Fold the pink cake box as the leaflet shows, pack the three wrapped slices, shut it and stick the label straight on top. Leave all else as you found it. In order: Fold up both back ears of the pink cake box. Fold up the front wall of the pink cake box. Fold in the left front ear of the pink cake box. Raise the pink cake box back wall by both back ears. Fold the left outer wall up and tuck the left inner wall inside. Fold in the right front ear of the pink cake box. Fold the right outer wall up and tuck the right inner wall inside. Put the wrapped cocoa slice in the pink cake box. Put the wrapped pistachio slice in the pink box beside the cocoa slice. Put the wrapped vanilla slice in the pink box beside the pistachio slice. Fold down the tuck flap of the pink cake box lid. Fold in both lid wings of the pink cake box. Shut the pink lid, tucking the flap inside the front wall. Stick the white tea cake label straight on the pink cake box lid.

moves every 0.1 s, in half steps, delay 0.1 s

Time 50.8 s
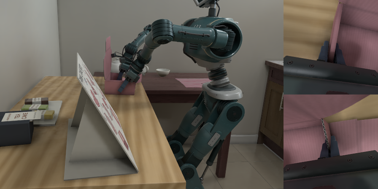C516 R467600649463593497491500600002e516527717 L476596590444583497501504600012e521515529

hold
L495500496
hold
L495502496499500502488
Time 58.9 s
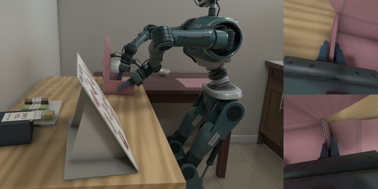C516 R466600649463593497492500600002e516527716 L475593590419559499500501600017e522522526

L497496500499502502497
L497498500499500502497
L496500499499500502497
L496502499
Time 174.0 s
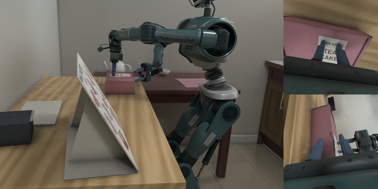C516 R494585628441509419495400493044e537544738 L465583625495600500493500600030e510520565

L524510501
L524512501
L518512504
hold
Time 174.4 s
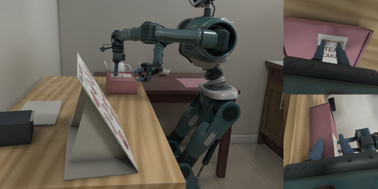C516 R495585628442509419494400493044e537544738 L468583625493600499494500600030e510520562

L510510503
hold
L513510503
L529512508
L546512513
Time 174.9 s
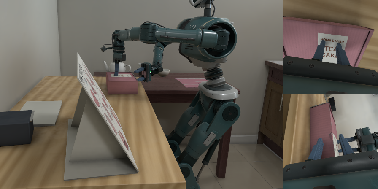C516 R495585628442510419494400493044e537544738 L469583625493600499494500600030e510519561

L556512519e501494493
L556512519
L559512518
L560512517
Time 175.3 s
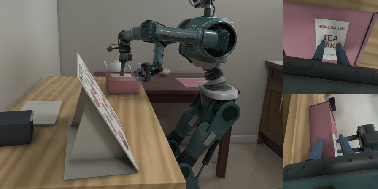C516 R495585628442510419494400493044e537544738 L478584628492600499494501600031e510518560

L559512518
L556508519
L540492514
R492498497 L518468504
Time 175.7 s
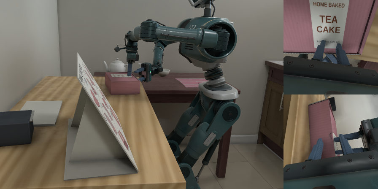C516 R494585628442509419494400493044e537544738 L488584631494600499494501600030e510517560

R510500500e497498498 L498434493e504462488
R522500502 L494418488
R516498502 L496442492
L500478497
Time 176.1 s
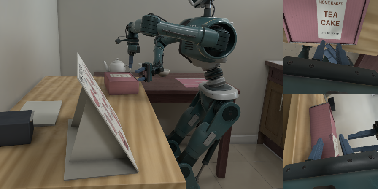C516 R497584628441509419495400493044e537544738 L488570629494600500493500600030e511510558

R500502500
hold
R500498503500498500516 L502500497500500500530
R500488523500490500500 L516496480
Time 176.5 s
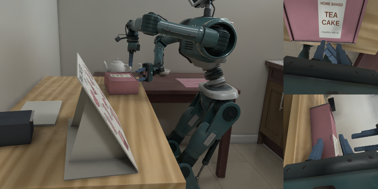C516 R497584628442509419495400493045e537544739 L488570629495600500494500600035e511510558

R501476544500480500500 L531488461
R502470552500476500500e550444534 L538484451
R501472554500476500500 L541484451
R501472554500476500500 L540484452
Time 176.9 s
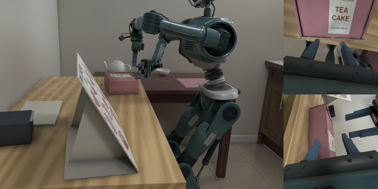C516 R497579639455508411497400492060e547533745 L495567619494600500494500600060e513507547

R502472552500476500500 L540484452
R503470551498476499500 L538484451e517484450
R504476546500478497500 L541484448e521482448
R503486528501486498500 L556478432
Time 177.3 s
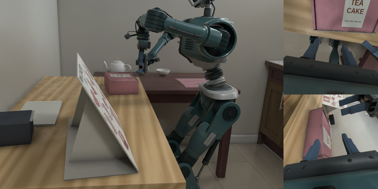C516 R497573650470508405498400492060e557527749 L504563609494600500493500600060e516504535

R503496510 L563476422
L542482446
L515494481
hold
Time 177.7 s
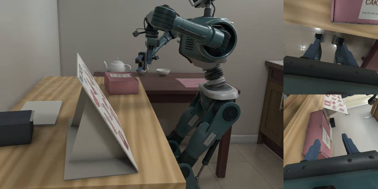C516 R498572651472509404498400491060e558527749 L513560598494600500493500600060e522502524

hold
hold
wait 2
R501498498
hold
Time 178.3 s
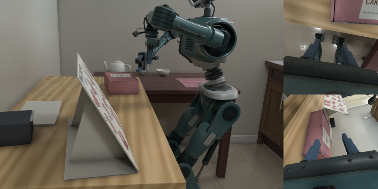C516 R498572651472509404498400492060e558527749 L513560598495600500493500600060e521502525

hold
hold
hold
hold
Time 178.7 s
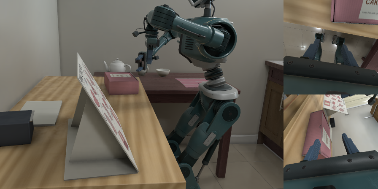C516 R498572651472509404498400492060e558527749 L513560598495600500493500600060e521502525

hold
hold
hold
hold
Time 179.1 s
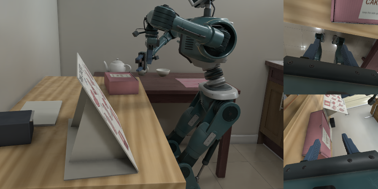C516 R498572651472509404498400492060e558527749 L513560598495600500493500600060e521502525

done
